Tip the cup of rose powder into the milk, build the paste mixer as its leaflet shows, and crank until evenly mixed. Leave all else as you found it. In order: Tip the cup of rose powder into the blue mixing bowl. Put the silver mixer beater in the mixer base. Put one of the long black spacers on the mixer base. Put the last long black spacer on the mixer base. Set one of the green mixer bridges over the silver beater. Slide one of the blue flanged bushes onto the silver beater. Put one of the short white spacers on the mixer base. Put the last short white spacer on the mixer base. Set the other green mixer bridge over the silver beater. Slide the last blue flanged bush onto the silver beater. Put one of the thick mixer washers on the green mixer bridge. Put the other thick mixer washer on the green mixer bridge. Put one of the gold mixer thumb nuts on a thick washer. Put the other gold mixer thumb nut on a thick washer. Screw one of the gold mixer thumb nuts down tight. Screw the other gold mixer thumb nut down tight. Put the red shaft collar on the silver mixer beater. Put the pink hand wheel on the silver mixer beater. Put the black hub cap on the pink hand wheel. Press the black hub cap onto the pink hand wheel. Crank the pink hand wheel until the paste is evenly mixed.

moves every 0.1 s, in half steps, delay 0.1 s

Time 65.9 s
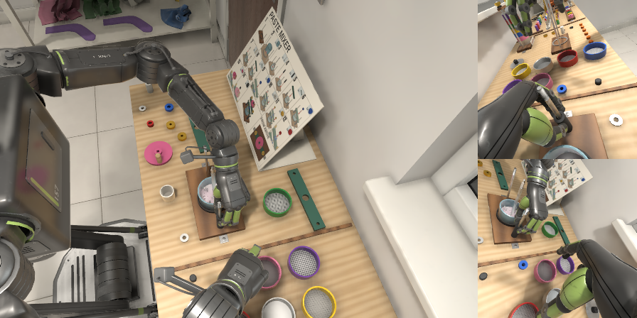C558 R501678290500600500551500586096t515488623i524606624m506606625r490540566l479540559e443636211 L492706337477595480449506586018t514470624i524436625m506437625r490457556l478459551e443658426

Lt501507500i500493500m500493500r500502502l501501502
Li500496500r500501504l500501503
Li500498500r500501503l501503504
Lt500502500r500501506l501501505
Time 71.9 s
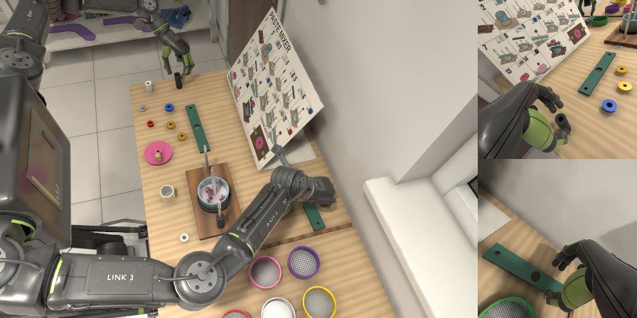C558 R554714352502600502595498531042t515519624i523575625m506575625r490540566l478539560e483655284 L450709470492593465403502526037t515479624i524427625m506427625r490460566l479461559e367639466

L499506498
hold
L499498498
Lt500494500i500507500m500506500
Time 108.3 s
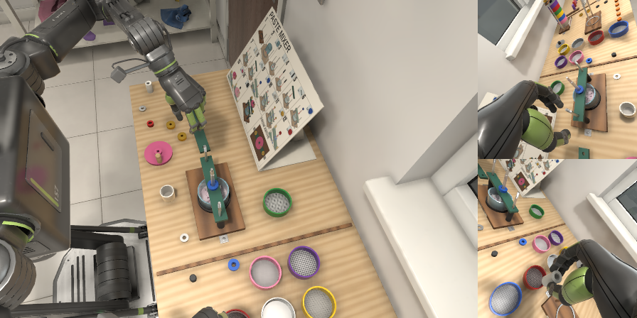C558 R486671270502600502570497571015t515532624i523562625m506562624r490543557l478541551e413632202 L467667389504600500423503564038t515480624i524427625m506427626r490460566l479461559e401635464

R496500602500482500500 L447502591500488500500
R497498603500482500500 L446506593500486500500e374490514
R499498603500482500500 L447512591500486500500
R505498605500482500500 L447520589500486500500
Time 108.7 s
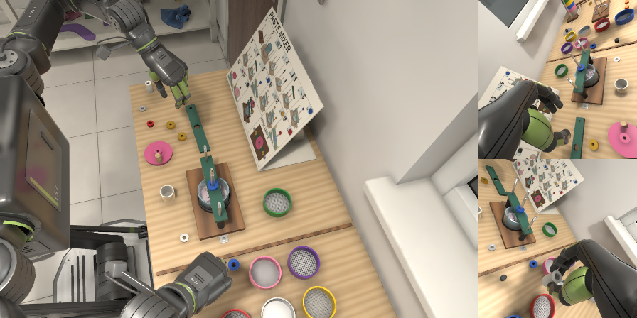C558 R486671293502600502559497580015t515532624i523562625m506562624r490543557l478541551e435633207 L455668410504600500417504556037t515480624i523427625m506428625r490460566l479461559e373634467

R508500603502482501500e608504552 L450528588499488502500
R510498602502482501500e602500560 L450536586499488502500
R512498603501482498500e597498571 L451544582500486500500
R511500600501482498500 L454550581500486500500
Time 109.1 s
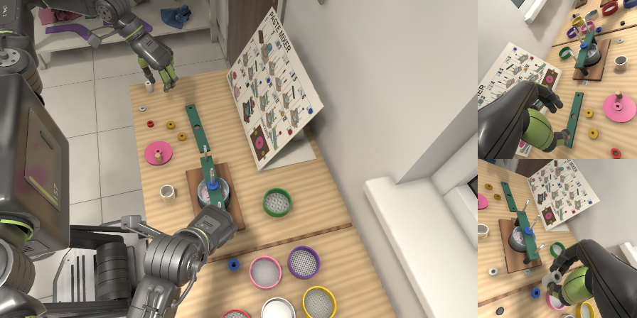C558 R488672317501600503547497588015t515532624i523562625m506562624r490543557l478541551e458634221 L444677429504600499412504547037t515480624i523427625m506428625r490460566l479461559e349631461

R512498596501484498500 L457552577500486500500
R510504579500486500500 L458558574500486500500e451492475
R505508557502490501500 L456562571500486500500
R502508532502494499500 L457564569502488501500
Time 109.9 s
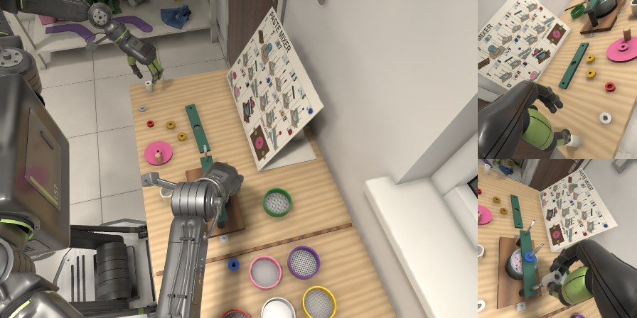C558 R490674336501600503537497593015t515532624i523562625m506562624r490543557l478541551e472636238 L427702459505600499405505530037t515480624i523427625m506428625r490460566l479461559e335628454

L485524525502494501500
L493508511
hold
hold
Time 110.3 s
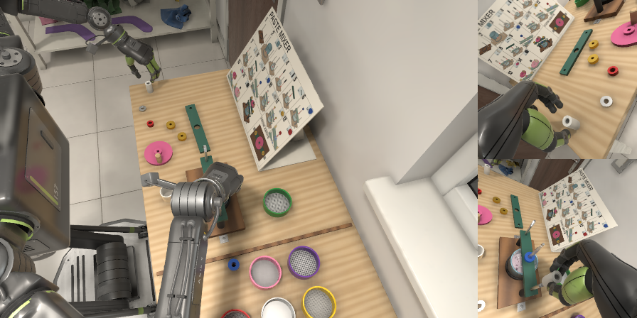C558 R490674336501600503537497593015t515532624i523562625m506562624r490543557l478541551e472636237 L424707464505600500404504527037t515480624i523427625m506428625r490460566l479461559e334629453

L501498498
hold
hold
R501498496 L501498496
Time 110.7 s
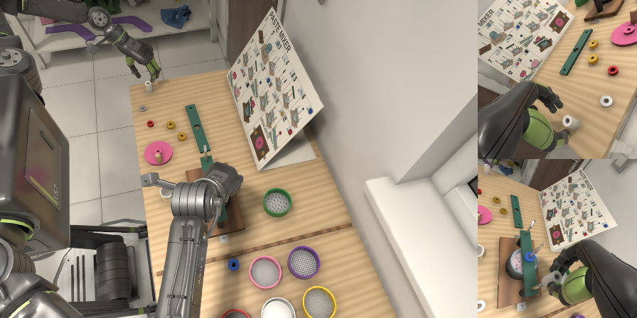C558 R490674336501600503537497593015t515532624i523562625m506562624r490543557l478541551e472636237 L424707465504600500404504527037t515480624i523427625m506428625r490460566l479461559e334629453

R502500494 L502496494
hold
R499500496
hold
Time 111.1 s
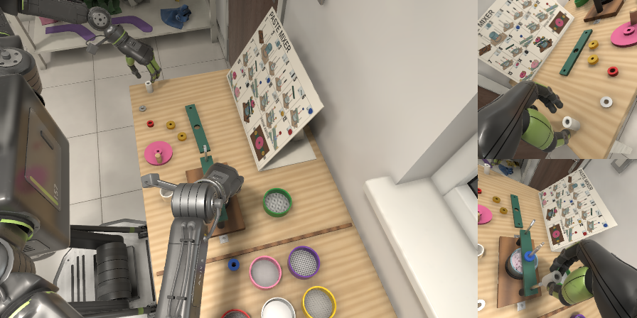C558 R491674336501600503537497593015t515532624i523562625m506562624r490543557l478541551e472636237 L424707464504600500404504527037t515480624i523427625m506428625r490460566l479461559e334629453

hold
hold
L501498498
hold
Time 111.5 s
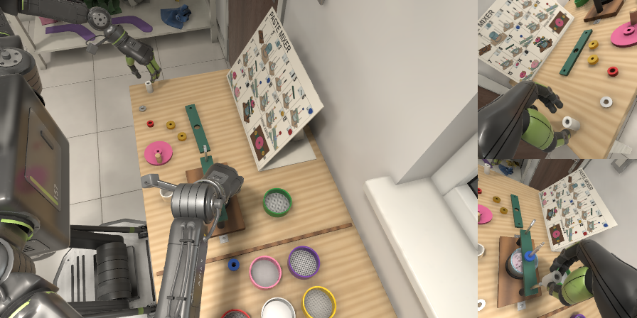C558 R490674336501600503537497593015t515532624i523562625m506562624r490543557l478541551e472636237 L424707464504600500404504527037t515480624i523427625m506428625r490460566l479461559e334629453

hold
Rt500508498m500496500r500500499
hold
Rt500506498m501497499
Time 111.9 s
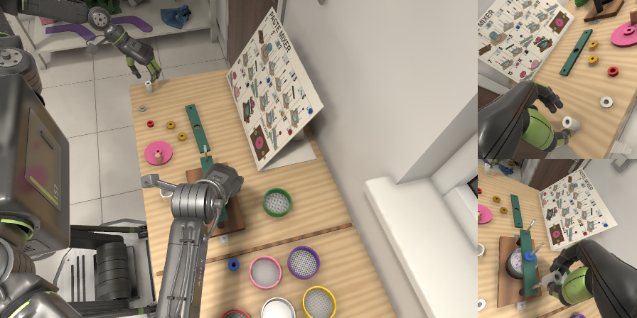C558 R490674336501600503537497593015t514532624i523562625m506562626r490543556l478541551e472636237 L424707464504600500404504527037t515480624i523427625m506428625r490460566l479461559e334629453

Rt500505499i500498500r500500501
Rl501500501
Rr500499502
hold
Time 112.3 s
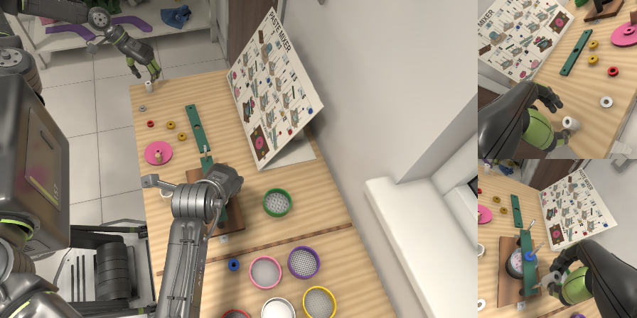C558 R490674336501600503537497593016t514531624i524562625m507562625r490542557l479541552e472636237 L424707464504600500404504527037t515480624i523427625m506428625r490460566l479461559e334629453

hold
hold
Rt501506498
hold
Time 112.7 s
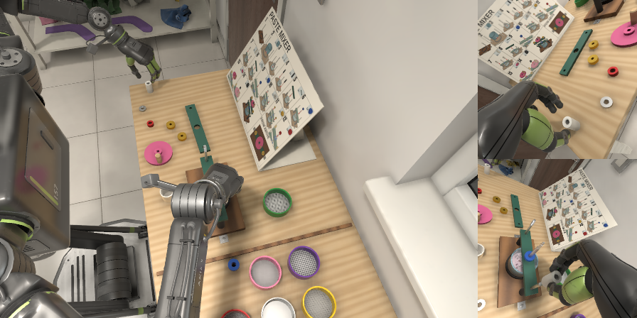C558 R490674336501600503537497593016t514531624i524562625m507562625r490542558l479541552e472636237 L424707464504600500404504527037t515480624i523427625m506428625r490460566l479461559e334629453

Rm499496499
Rr500501499
Rt501506499
hold
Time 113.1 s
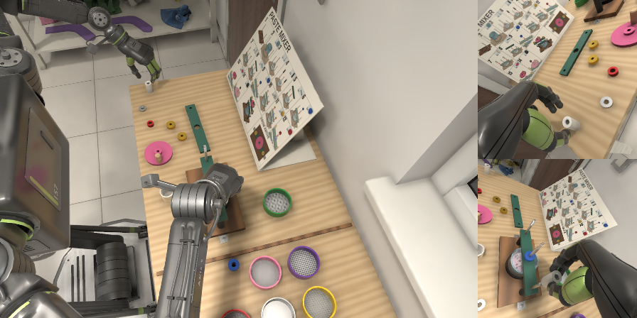C558 R490674336501600503537497593015t514532624i524562625m506562625r490543557l479541552e472636237 L424707464504600500404504527037t515480624i523427625m506428625r490460566l479461559e334629453

Ri499497499
hold
hold
hold
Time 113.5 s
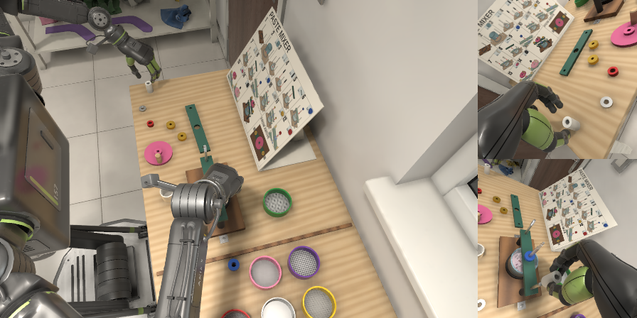C558 R490674336501600503537497593015t515531624i523561625m506562625r490543557l479541552e472636237 L424707464504600500404504527037t515480624i523427625m506428625r490460566l479461559e334629453

Ri500499500m500497499
Rt501506499
Rr500499501
Ri500497499l500500501
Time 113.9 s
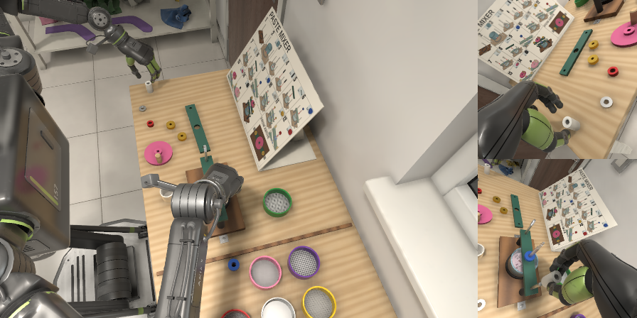C558 R490674336501600503537497593016t515532624i523562626m506562626r490543557l479541552e472636237 L424707464504600500404504527037t515480624i523427625m506428625r490460566l479461559e334629453

hold
hold
hold
hold
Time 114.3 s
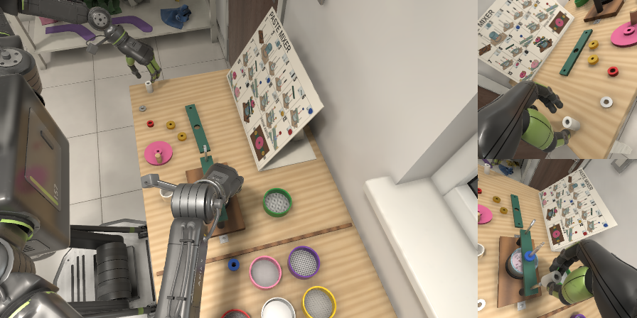C558 R490674336501600503537497593015t515532625i524562625m506562626r490542558l479541553e472636237 L424707464504600500404504527037t515480624i523427625m506428625r490460566l479461559e334629453

hold
hold
hold
hold
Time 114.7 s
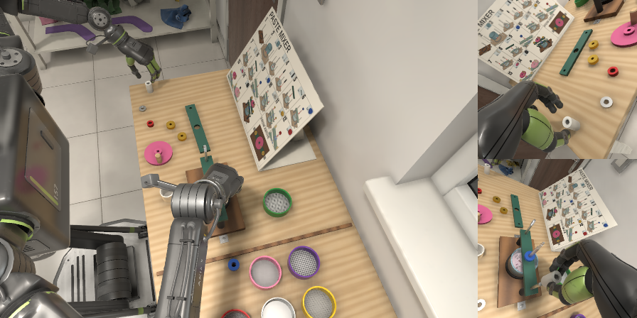C558 R490674336501600503537497593015t515532625i524562625m506562626r490542558l479541553e472636237 L424707464504600500404504527037t515480624i523427625m506428625r490460566l479461559e334629453

hold
hold
hold
hold
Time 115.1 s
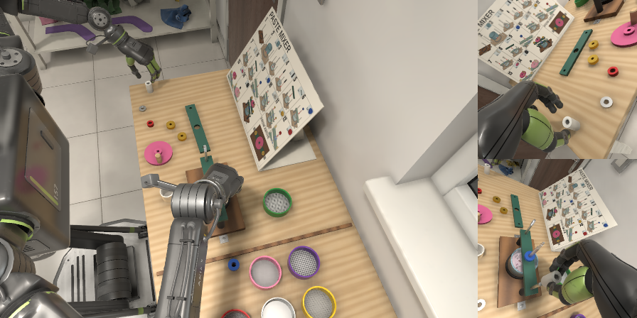C558 R490674336501600503537497593015t515532625i524562625m506562626r490542558l479541553e472636237 L424707464504600500404504527037t515480624i523427625m506428625r490460566l479461559e334629453

hold
hold
hold
hold
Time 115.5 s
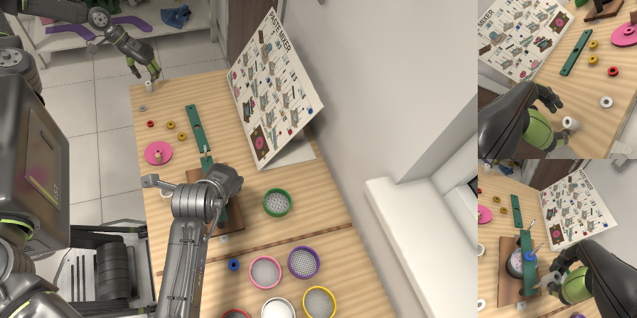C558 R490674336501600503537497593015t515532625i524562625m506562626r490542558l479541553e472636237 L424707464504600500404504527037t515480624i523427625m506428625r490460566l479461559e334629453

hold
hold
hold
hold
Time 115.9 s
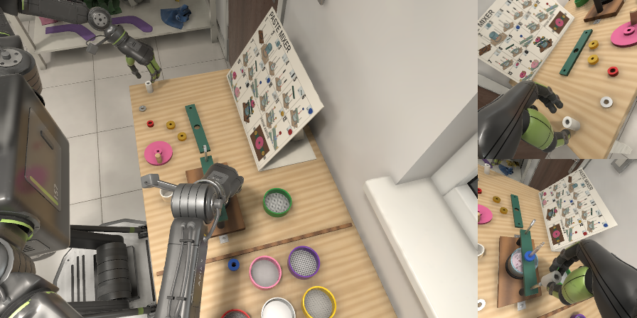C558 R490674336501600503537497593015t515532625i524562625m506562626r490542558l479541553e472636237 L424707464504600500404504527037t515480624i523427625m506428625r490460566l479461559e334629453

hold
hold
hold
hold
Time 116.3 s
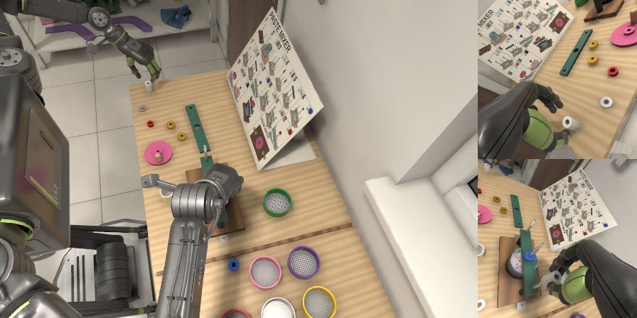C558 R490674336501600503537497593015t515532625i524562625m506562626r490542558l479541553e472636237 L424707464504600500404504527037t515480624i523427625m506428625r490460566l479461559e334629453

hold
hold
Rt502506498i499498499m500496498
hold
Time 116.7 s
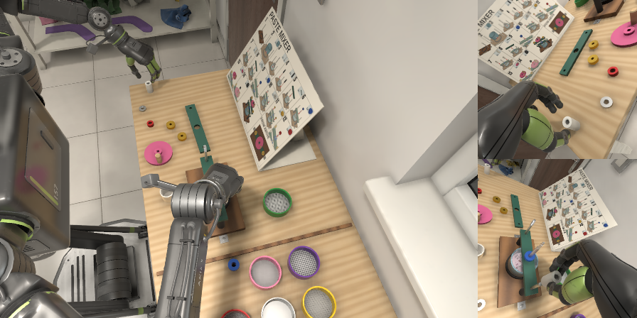C558 R490674336501600503537497593015t515532625i524562625m506562625r490542558l479541553e472636237 L424707464504600500404504527037t515480624i523427625m506428625r490460566l479461559e334629453

hold
hold
hold
hold
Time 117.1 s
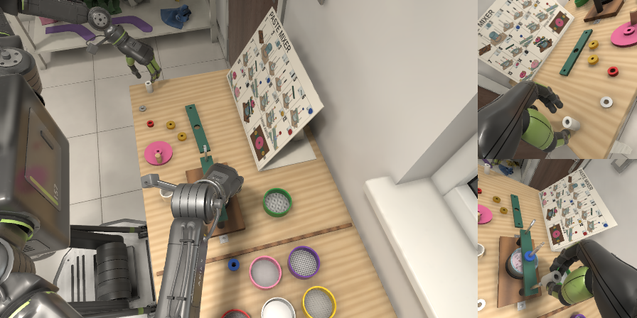C558 R490674336501600503537497593015t516531624i523562625m506561625r490542558l479541553e472636237 L424707464504600500404504527037t515480624i523427625m506428625r490460566l479461559e334629453

hold
Rt499506499m500498499
hold
hold
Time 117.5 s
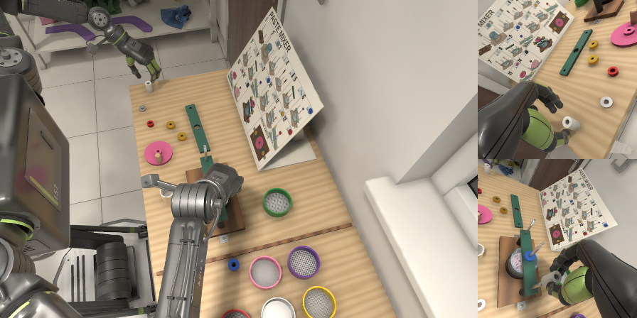C558 R490674336501600503537497593016t515531624i523562625m506562625r490542558l479541553e472636237 L424707464504600500404504527037t515480624i523427625m506428625r490460566l479461559e334629453

hold
hold
hold
hold
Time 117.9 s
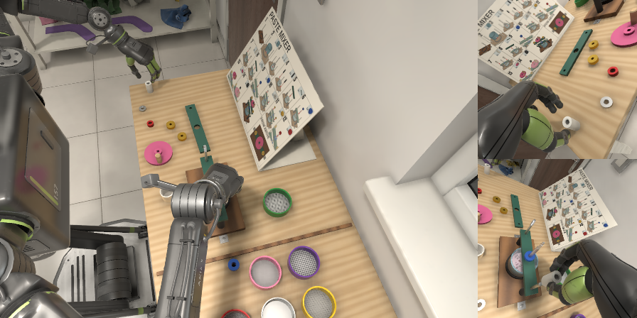C558 R490674336501600503537497593016t515532624i523562625m506562625r490542558l479541553e472636237 L424707464504600500404504527037t515480624i523427625m506428625r490460566l479461559e334629453

hold
hold
hold
hold
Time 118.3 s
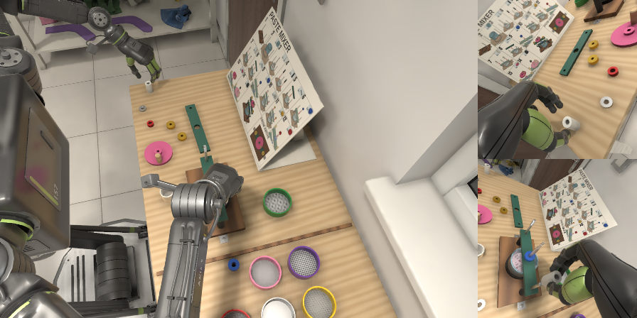C558 R490674336501600503537497593016t515532624i523562625m506562625r490542558l479541553e472636237 L424707464504600500404504527037t515480624i523427625m506428625r490460566l479461559e334629453

hold
hold
hold
hold
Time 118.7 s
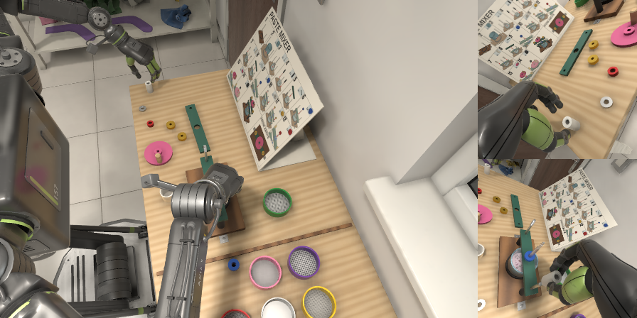C558 R490674336501600503537497593016t515532624i523562625m506562625r490542558l479541553e472636237 L424707464504600500404504527037t515480624i523427625m506428625r490460566l479461559e334629453

hold
hold
hold
hold
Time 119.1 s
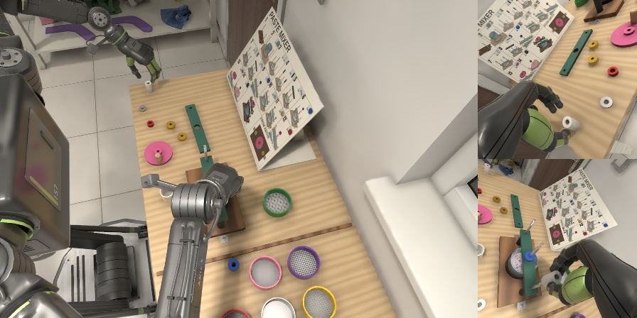C558 R490674336501600503537497593016t515532624i523562625m506562625r490542558l479541553e472636237 L424707464504600500404504527037t515480624i523427625m506428625r490460566l479461559e334629453

hold
hold
hold
hold
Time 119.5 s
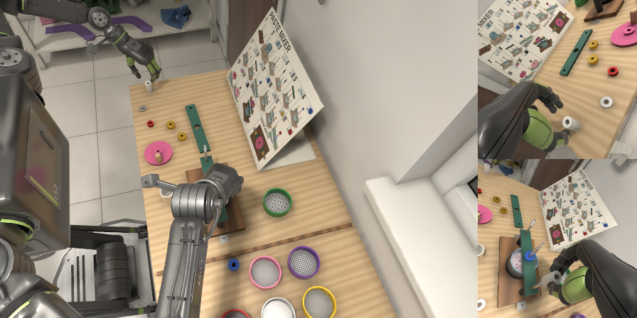C558 R490674336501600503537497593016t515532624i523562625m506562625r490542558l479541553e472636237 L424707464504600500404504527037t515480624i523427625m506428625r490460566l479461559e334629453

hold
hold
hold
hold
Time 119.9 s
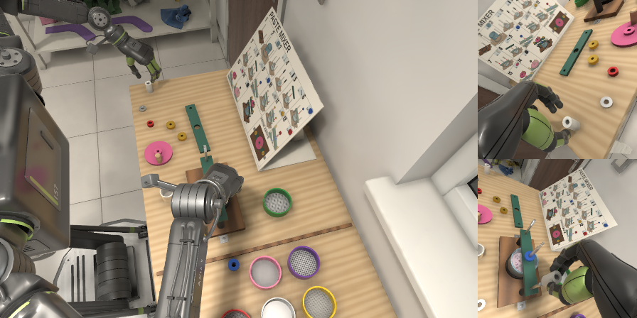C558 R490674336501600503537497593016t515532624i523562625m506562625r490542558l479541553e472636237 L424707464504600500404504527037t515480624i523427625m506428625r490460566l479461559e334629453

hold
hold
hold
hold
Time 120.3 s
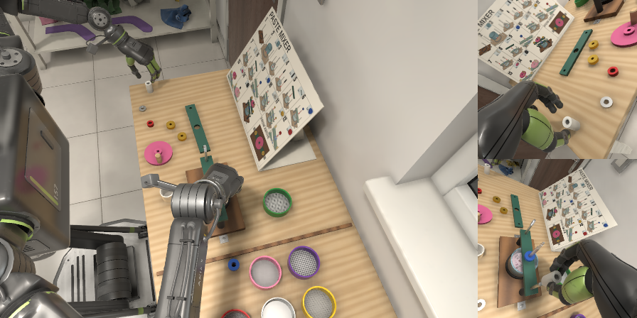C558 R490674336501600503537497593016t515532625i523562625m506562625r490542558l479541553e472636237 L424707464504600500404504527037t515480624i523427625m506428625r490460566l479461559e334629453

hold
hold
hold
hold
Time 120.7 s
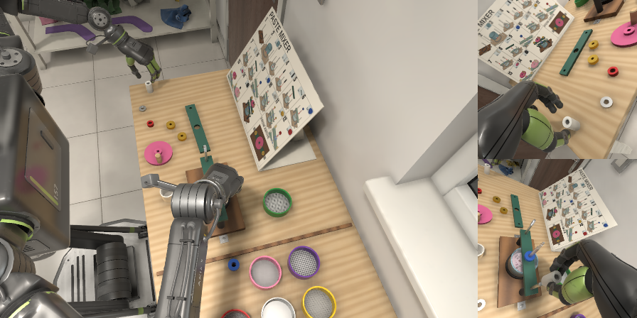C558 R490674336501600503537497593016t515532624i523562625m506562625r490542558l479541553e472636237 L424707464504600500404504527037t515480624i523427625m506428625r490460566l479461559e334629453

hold
hold
hold
hold
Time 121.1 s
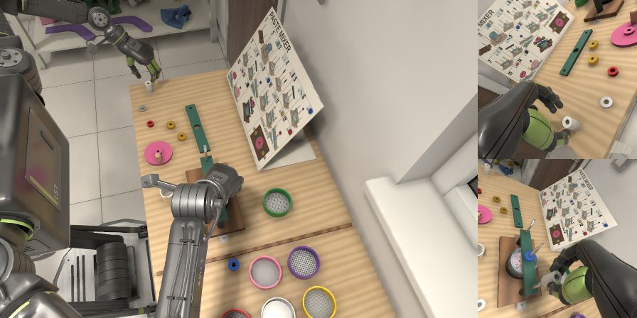C558 R490674336501600503537497593016t515532624i523562625m506562625r490542558l479541553e472636237 L424707464504600500404504527037t515480624i523427625m506428625r490460566l479461559e334629453

hold
hold
hold
hold
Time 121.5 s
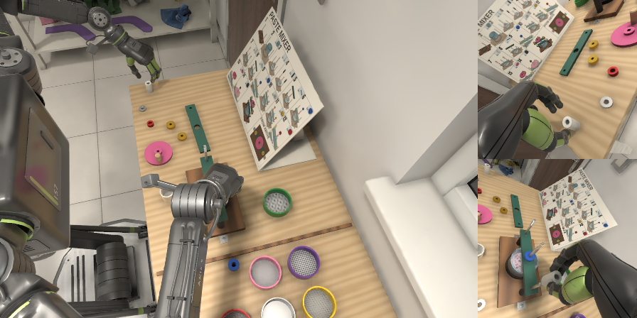C558 R490674336501600503537497593016t515532624i523562625m506562625r490542558l479541553e472636237 L424707464504600500404504527037t515480624i523427625m506428625r490460566l479461559e334629453

hold
hold
hold
hold
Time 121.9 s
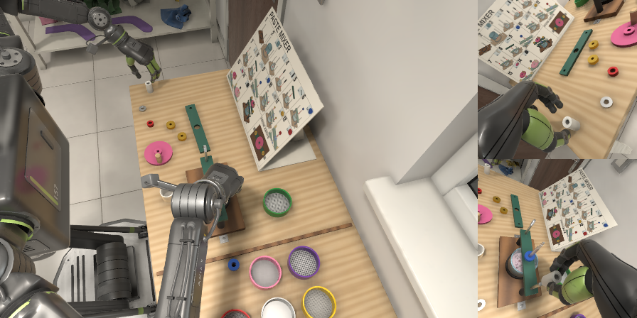C558 R490674336501600503537497593016t515532624i523562625m506562625r490542558l479541553e472636237 L424707464504600500404504527037t515480624i523427625m506428625r490460566l479461559e334629453

Rt501506498i500499500m500496499
hold
hold
hold
